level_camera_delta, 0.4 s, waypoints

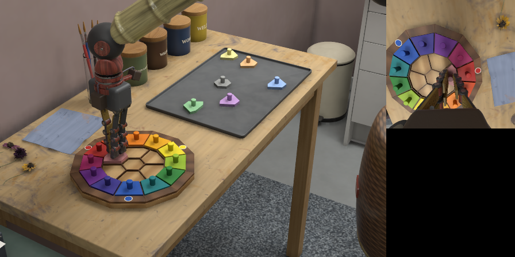R -195 820 1227, -1 100 0, -79 -1 61, 12. Base. Camera 1721, 0 53 85, 100 0 0

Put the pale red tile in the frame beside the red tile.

R501501503500502499488 B500500500
